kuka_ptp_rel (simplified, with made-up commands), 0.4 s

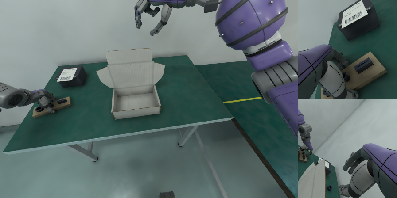R joints 100 38 -39 90 97 -65 -33, 596 -71 331, 31 41 -86, 24 84 49, 35, tips 15 22 124, 24 72 125, 6 72 125, -10 41 66. L joints 71 65 -50 90 45 -57 47, 571 421 15, 0 0 -100, -95 -32 0, 56, tips 15 -12 124, 24 -83 125, 6 -84 125, -10 -40 66. Torso joints 384. Base. Camera 176 -12 458, 63 -10 -77, -16 -99 0

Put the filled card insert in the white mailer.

R: GRIP(35.5)
L: GRIP(38.3)
L: SET_thumb({thumb_x 0.0, thumb_y -7.1, thumb_z -0.5})
L: SET_index({index_x -0.1, index_y 3.8, index_z 0.1})
L: SET_middle({middle_x 0.0, middle_y 4.8, middle_z -0.4})
L: SET_ring({ring_x 0.0, ring_y 0.0, ring_z -2.1})
